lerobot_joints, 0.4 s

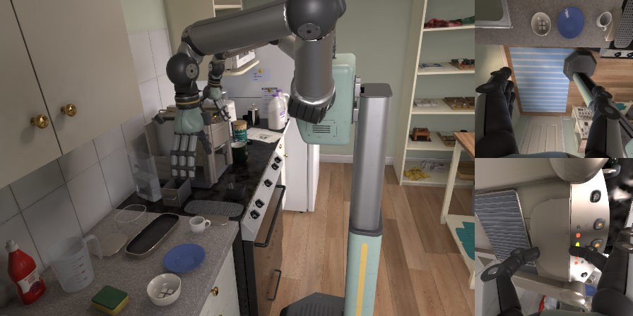R joints 125 36 -124 97 -66 12 -32, 630 -254 351, 30 1 -95, -95 0 -30, 42, tips 0 -30 129, 23 101 131, 0 30 130, -23 101 131. L joints 17 134 -11 122 -73 41 -153, 329 460 448, 0 0 -100, 0 -100 0, 126, tips 0 76 145, 23 -74 147, 0 -74 147, -23 -74 147. Torso joints 931. Base. Camera -60 1142 790, 34 -85 -41, -94 -34 -9
{"right_j1.pos": 125.3, "right_j2.pos": 36.1, "right_j3.pos": -123.7, "right_j4.pos": 96.7, "right_j5.pos": -66.0, "right_j6.pos": 11.5, "right_j7.pos": -31.6, "right_grip.pos": 33, "right_thumb_x.pos": 0.0, "right_thumb_y.pos": -30.1, "right_thumb_z.pos": 129.1, "right_index_x.pos": 23.0, "right_index_y.pos": 101.0, "right_index_z.pos": 130.7, "right_middle_x.pos": 0.0, "right_middle_y.pos": 29.6, "right_middle_z.pos": 129.9, "right_ring_x.pos": -23.0, "right_ring_y.pos": 101.0, "right_ring_z.pos": 130.7, "left_j1.pos": 16.9, "left_j2.pos": 134.4, "left_j3.pos": -10.9, "left_j4.pos": 121.8, "left_j5.pos": -72.8, "left_j6.pos": 41.3, "left_j7.pos": -152.9, "left_grip.pos": 100, "left_thumb_x.pos": 0.0, "left_thumb_y.pos": 75.7, "left_thumb_z.pos": 144.9, "left_index_x.pos": 23.0, "left_index_y.pos": -74.1, "left_index_z.pos": 146.5, "left_middle_x.pos": 0.0, "left_middle_y.pos": -74.1, "left_middle_z.pos": 146.5, "left_ring_x.pos": -23.0, "left_ring_y.pos": -74.1, "left_ring_z.pos": 146.5, "t1.pos": 930.9, "forward.pos": 0.0, "left.pos": 0.0, "turn_left.pos": 0.0}

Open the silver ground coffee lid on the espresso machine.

{"right_j1.pos": 125.3, "right_j2.pos": 35.2, "right_j3.pos": -123.6, "right_j4.pos": 94.5, "right_j5.pos": -66.2, "right_j6.pos": 12.4, "right_j7.pos": -32.7, "right_grip.pos": 26, "right_thumb_x.pos": 0.0, "right_thumb_y.pos": -30.0, "right_thumb_z.pos": 129.2, "right_index_x.pos": 23.0, "right_index_y.pos": 103.0, "right_index_z.pos": 129.1, "right_middle_x.pos": 0.0, "right_middle_y.pos": 27.3, "right_middle_z.pos": 131.3, "right_ring_x.pos": -23.0, "right_ring_y.pos": 103.0, "right_ring_z.pos": 129.1, "left_j1.pos": 16.5, "left_j2.pos": 134.4, "left_j3.pos": -10.6, "left_j4.pos": 121.7, "left_j5.pos": -72.7, "left_j6.pos": 41.3, "left_j7.pos": -152.7, "left_grip.pos": 100, "left_thumb_x.pos": 0.0, "left_thumb_y.pos": 75.7, "left_thumb_z.pos": 144.9, "left_index_x.pos": 23.0, "left_index_y.pos": -74.1, "left_index_z.pos": 146.5, "left_middle_x.pos": 0.0, "left_middle_y.pos": -74.1, "left_middle_z.pos": 146.5, "left_ring_x.pos": -23.0, "left_ring_y.pos": -74.1, "left_ring_z.pos": 146.5, "t1.pos": 930.7, "forward.pos": 0.1, "left.pos": 0.0, "turn_left.pos": 0.0}
